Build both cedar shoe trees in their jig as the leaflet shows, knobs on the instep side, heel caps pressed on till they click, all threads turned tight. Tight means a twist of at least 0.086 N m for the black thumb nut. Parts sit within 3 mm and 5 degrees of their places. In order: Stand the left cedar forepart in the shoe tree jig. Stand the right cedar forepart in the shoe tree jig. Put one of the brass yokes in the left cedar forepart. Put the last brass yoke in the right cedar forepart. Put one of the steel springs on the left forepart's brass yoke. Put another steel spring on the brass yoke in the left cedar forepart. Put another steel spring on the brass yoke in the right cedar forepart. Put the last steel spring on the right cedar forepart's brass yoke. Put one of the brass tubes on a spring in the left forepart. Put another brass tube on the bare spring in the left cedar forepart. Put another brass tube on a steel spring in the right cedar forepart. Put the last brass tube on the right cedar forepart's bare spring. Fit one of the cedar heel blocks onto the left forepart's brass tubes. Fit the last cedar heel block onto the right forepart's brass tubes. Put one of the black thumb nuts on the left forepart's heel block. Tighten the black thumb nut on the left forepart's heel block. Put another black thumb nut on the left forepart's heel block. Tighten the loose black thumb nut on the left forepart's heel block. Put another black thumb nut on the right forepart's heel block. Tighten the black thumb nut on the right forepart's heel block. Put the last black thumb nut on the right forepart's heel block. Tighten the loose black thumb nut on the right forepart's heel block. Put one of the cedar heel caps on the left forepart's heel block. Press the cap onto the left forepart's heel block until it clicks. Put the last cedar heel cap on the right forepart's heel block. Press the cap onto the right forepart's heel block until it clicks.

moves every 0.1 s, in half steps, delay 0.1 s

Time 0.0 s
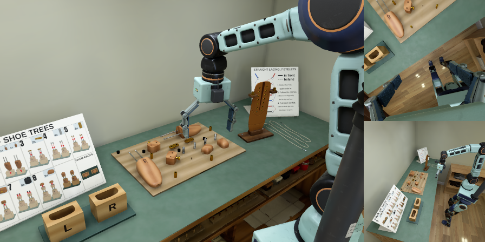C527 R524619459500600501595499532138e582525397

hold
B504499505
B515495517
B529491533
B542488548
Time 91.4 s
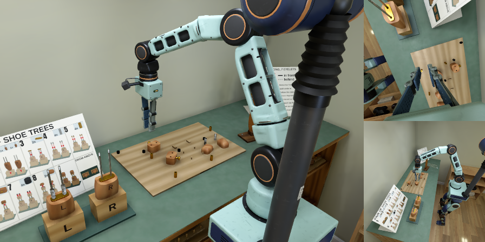C527 R477639506500600499436500577024e542538455

R578546589503482500500
R578546589501482498500
R577546591500482500500
R576548590502480501500
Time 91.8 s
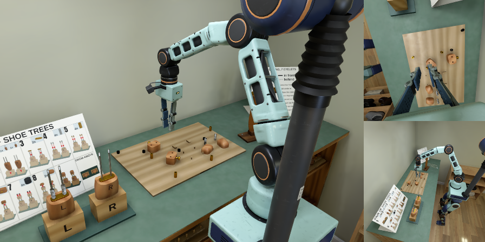C527 R494649526500600499426500567024e547543466

R577550591503480500500
R574550589503482500500
R576552590502484501500
R575552587502486501500
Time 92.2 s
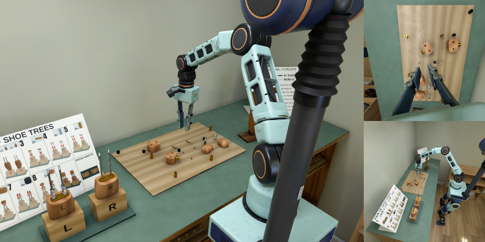C527 R509659543500600499418500557024e552550475

R575554587503488500500
R572556585503490500500
R569558582503492500500
R558554570
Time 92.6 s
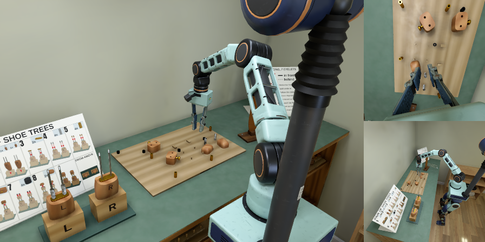C527 R526671562500600499413500550024e558564487

R546548553
R530538534
R514526518
R502512507
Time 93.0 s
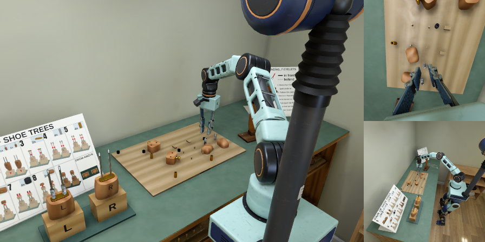C527 R535681573500600500413500549024e561578495

hold
R498500499500500500500
hold
hold
R500510500
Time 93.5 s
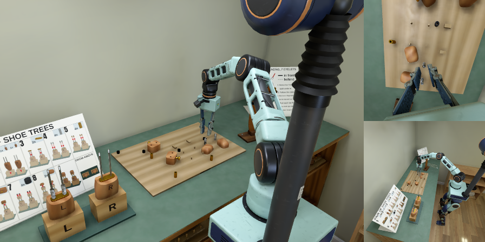C527 R535682573500600500413500549024e561579495

R500520500
R502536501
R502546501
R502542501
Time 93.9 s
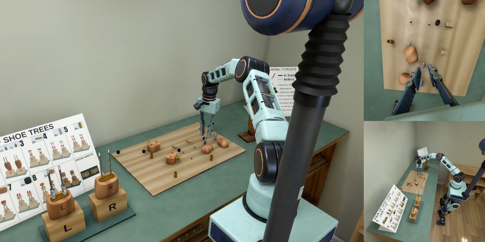C527 R535687573500600500413500549024e561583497

R500526500
R500510500
hold
hold
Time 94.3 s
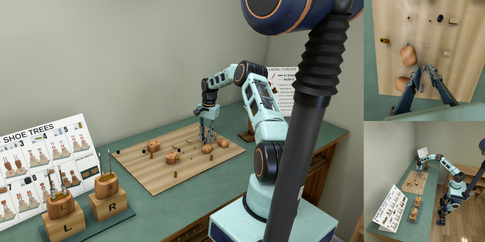C527 R535692573500600500413500549024e561585498

R500500500
R500500500500500500475
hold
hold
hold
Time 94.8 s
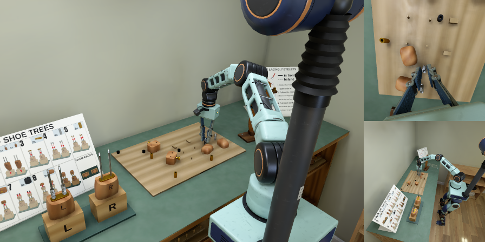C527 R535692573500600500413500549011e561584498

hold
hold
hold
hold
R500488500
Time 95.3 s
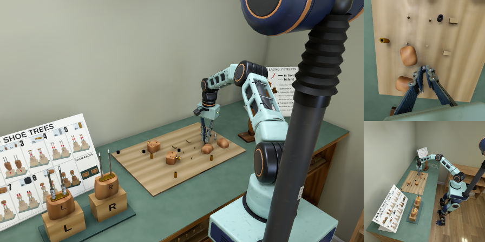C527 R535692573500600500413500549010e561584498

R498472499
R494452491
R485436479
R465426457500502500500
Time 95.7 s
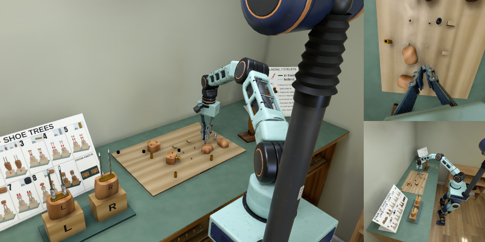C527 R534685572500600500413500549010e561577495

R445428433498506499500
R434438417498510499500
R428444408497514500500
R428446408497516500500
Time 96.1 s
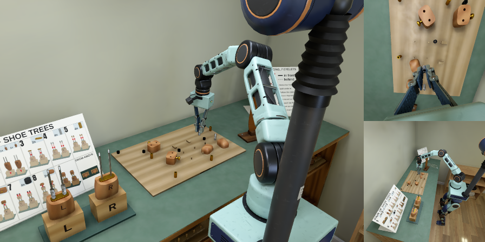C527 R522670557500600501416499554010e557559483

R427446410497518500500
R425448409497522500500
R425448406498524499500
R427448407498522499500
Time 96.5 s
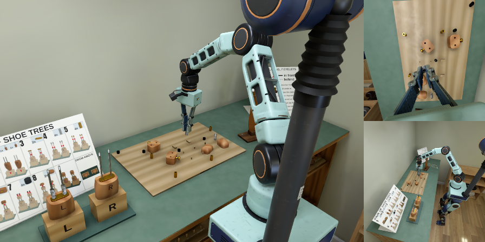C527 R506658536500600501425499566010e550546470

R425448409497522500500
R425448409497522500500
R427450407497522500500
R428450408498522499500
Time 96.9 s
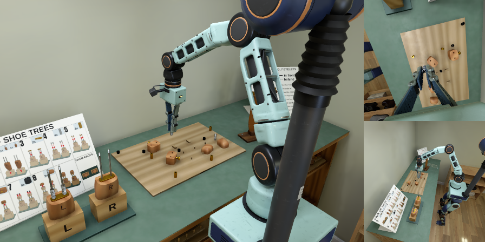C527 R490646516500600501437499578010e545538457

R425450409498522499500
R425450409497522500500
R427450407497522500500
R427450407498522499500
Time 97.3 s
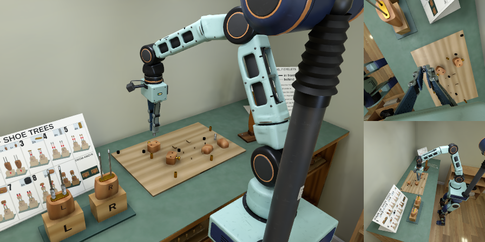C527 R473635496500600501451499587010e540534446

R425454409498520499500
R425456409499518502500
R425456406499518502500
R423456405500514500500
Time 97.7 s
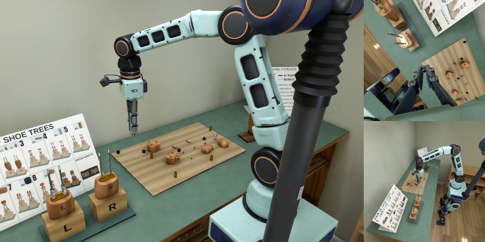C527 R457625475500600501465499594010e534533440

R425462409498510499500
R434472420499506502500
R448484435499504502500
R466496455
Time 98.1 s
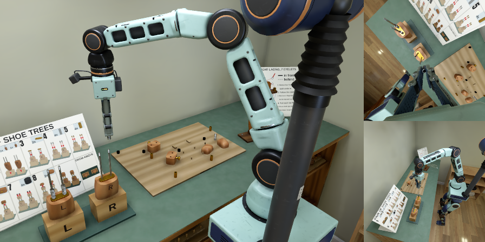C527 R442617456500600501472499596010e526536436

R479506475
R490506490
hold
R500500500
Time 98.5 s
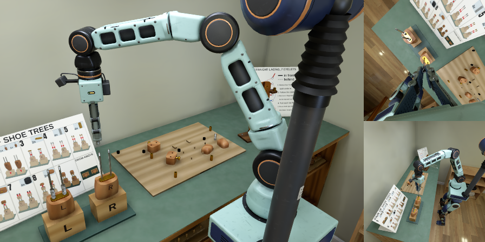C527 R438618451500600500473500596010e524537436

hold
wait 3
R500504500
R501508498499500502500
R503510500499500504500
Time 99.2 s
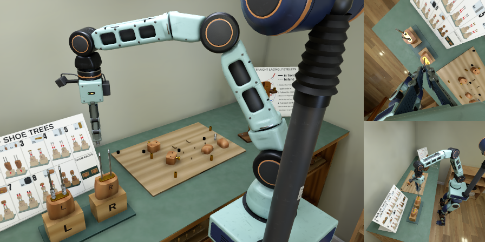C527 R438619451500600500473500596010e524537436

R502510501499500504500
R502510501499500504500
R500512500
R503510500498500503500
